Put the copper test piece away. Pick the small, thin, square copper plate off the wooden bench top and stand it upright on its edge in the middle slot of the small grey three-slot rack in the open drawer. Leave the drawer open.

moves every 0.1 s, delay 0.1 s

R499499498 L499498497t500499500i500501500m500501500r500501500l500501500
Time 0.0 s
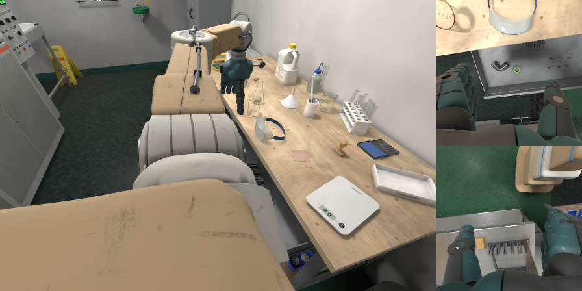C542 R577614156500600500486500599156t500404681i543593684m514593684r486593684l457593684e533577092 L519612451500600499515499401157t500597680i543407683m514407683r486407683l457407683e482540377

L500498496500498500500t500494500i500506500m500506500r500506500l500506500
L502499494499494500500t500488500i500512500m500512500r500512500l500512500
L504500492498490500500t500488500i500512500m500512500r500512500l500512500
L506501489498486499500t500490500i500511500m500511500r500511500l500511500
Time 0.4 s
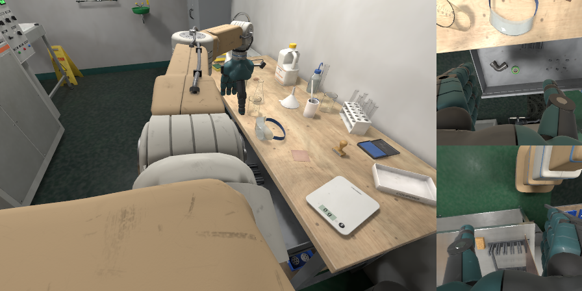C542 R577614156500600500486500599156t500404681i543593684m514593684r486593684l457593684e533578092 L520612450499600498523498403145t500587681i543417684m514417684r486417684l457417684e483541377

L509502487497484499500t500490499i500511500m500511500r500511500l500511500
L509502487496482500500t500490500i500511500m500511500r500511500l500511500
L511502487496481500500t500490500i500511500m500511500r500511500l500511500
L511502487497481500500t500490500i500511500m500511500r500511500l500511500
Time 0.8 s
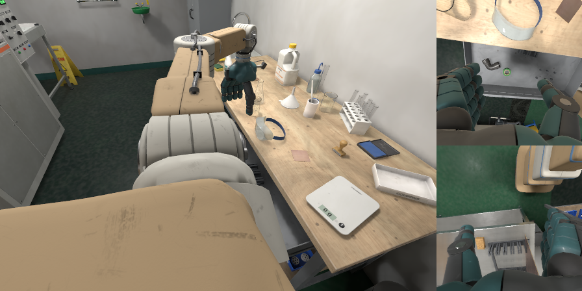C542 R577614156500600500486500599156t500404681i543593684m514593684r486593684l457593684e533578092 L525614445501600493548493413121t500577681i543430684m514430684r486430684l457430684e484543377

L511502487497482500500t500490500i500511500m500511500r500511500l500511500
L510503486496482500500t500490500i500511500m500511500r500511500l500511500
L511503487496481500500t500490500i500511500m500511500r500511500l500511500
L512502487496481500500t500490500i500511500m500511500r500511500l500511500
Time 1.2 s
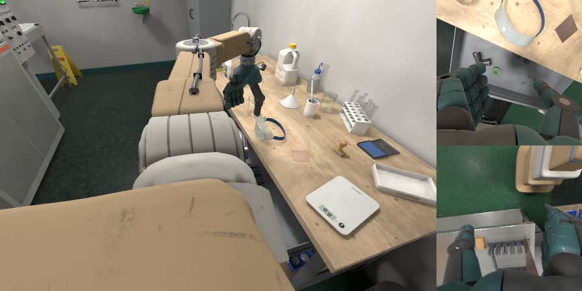C542 R577614156500600500486500599156t500404681i543593684m514593684r486593684l457593684e533578092 L530616440503599488571490430098t500567681i543443684m514443684r486443684l457443684e485546377

L512502488496481500500t500490500i500511500m500511500r500511500l500511500
L512502488496482500500t500490500i500512500m500512500r500512500l500512500
L512503488495482500500t500490500i500505500m500505500r500505500l500505500
L512502488495482500500t500490500i500505500m500505500r500505500l500505500
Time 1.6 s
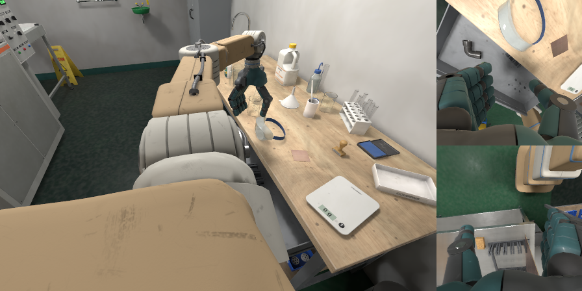C542 R577614156500600500486500599156t500404681i543593684m514593684r486593684l457593684e533578092 L536618436506598483588486454076t500557681i543455684m514455684r486455684l457455684e487548377

L512502488496481501500t500489500i500504500m500504500r500504500l500504500
L513502489496481501500t500500499i500501499m500501499r500501499l500501499
L513502489496482501500t500493499i500505499m500505499r500505499l500505499
L513503489495482501500t500497500i500501500m500501500r500501500l500501500
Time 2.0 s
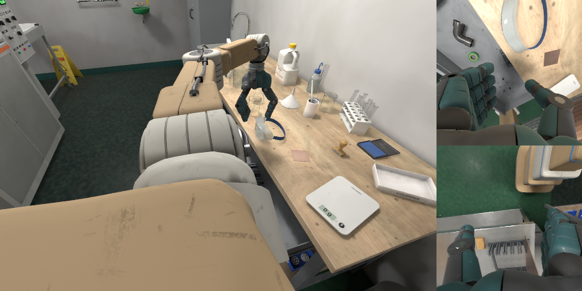C542 R577614156500600500486500599156t500404681i543593684m514593684r486593684l457593684e533578092 L542620432510597479597486481067t500550681i543458683m514458683r486458683l457458683e489551377

L513503489495481501500t500495500i500501500m500501500r500501500l500501500
L513503490495481501500t500495499i500502500m500502500r500502500l500502500
L513502490496482501500t500487497i500506499m500506499r500506499l500506499
L514502490495482501500t500497500i500501500m500501500r500501500l500501500
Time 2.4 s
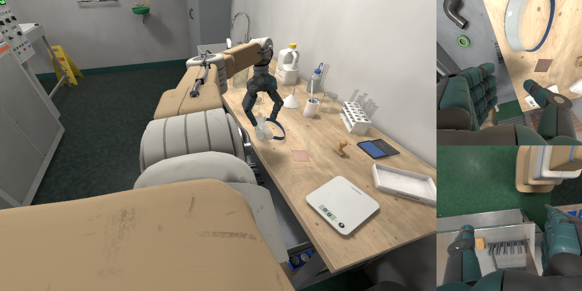C542 R577614156500600500486500599156t500404681i543593684m514593684r486593684l457593684e533578092 L549622428514596475599488510058t500544680i543461683m514461683r486461683l457461683e491554377

L514502491495482501500t500500501i500498500m500498500r500498500l500498500
L514502491495481501500
L514503491495482501500
L514503491495482501500
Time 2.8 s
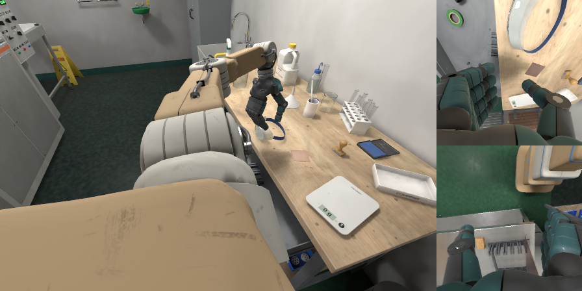C542 R577614156500600500486500599156t500404681i543593684m514593684r486593684l457593684e533578092 L555624424519594472592492538059t500544681i543459683m514459683r486459683l457459683e493557376

L514502491495482501500
L514502492495482501500
L514502492494482501500
L514502492494482502500
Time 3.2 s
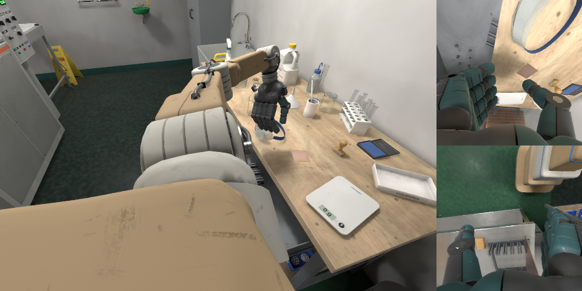C542 R577614156500600500486500599156t500404681i543593684m514593684r486593684l457593684e533578093 L562626421525592471578499562059t500544681i543459683m514459683r486459683l457459683e495559376

L514502493495482502500
L515502493495482501500
L515503492494482501500
L515502493494482501500
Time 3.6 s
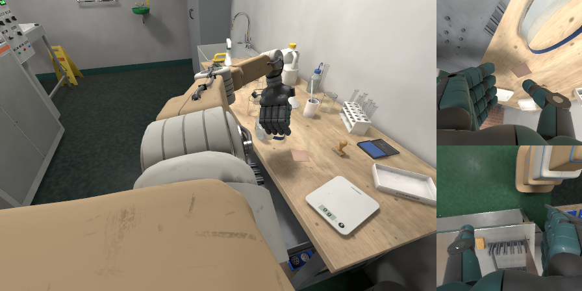C542 R577614156500600500486500599156t500404681i543593684m514593684r486593684l457593684e533578092 L569628419530591470558507581059t500544681i543459683m514459683r486459683l457459683e496562375

L515502493494482502500
L515502493494482502500
L515503494494482501500
L515502494494482501500
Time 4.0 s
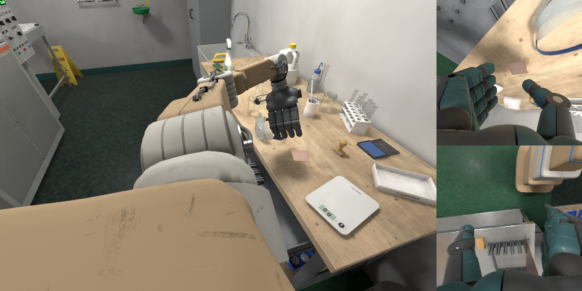C542 R577614156500600500486500599156t500404681i543593684m514593684r486593684l457593684e533578093 L576630417535589471534517593059t500544681i543459683m514459683r486459683l457459683e498564374

L515502494494482502500
L515502494493482502500
L515502494493482501500
L514503494494482501500
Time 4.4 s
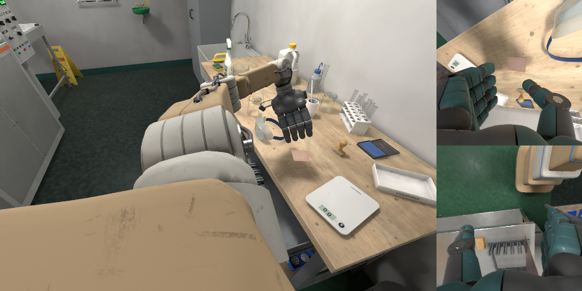C542 R577614156500600500486500599156t500404681i543593684m514593684r486593684l457593684e533578093 L584632415540587472507527596059t500544681i543459683m514459683r486459683l457459683e500567373

L514503494494482501500
L513503495494482502500
L514503495493482502500
L515503495493482501500
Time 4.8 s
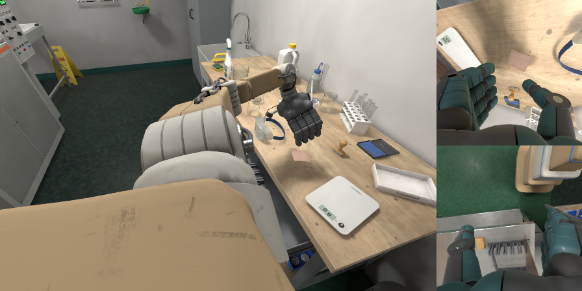C542 R577614156500600500486500599156t500404681i543593684m514593684r486593684l457593684e533578093 L590634413545586476480536591059t500544681i543459683m514459683r486459683l457459683e501570372

L514503495493483501500
L514502495494483501500
L514503495493482501500
L513503495493482501500
